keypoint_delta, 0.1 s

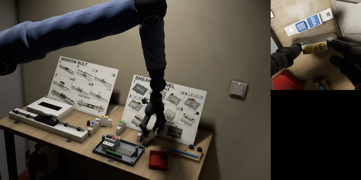R 155 762 1243, 0 100 1, 75 0 66, 55, tips 0 -39 177, 15 38 178, -15 38 178. Base. Camera 829, 4 40 92, 100 -9 0

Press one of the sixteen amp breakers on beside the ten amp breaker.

R500501500498500497505500503t500500500i500500500m500501500 B500500500
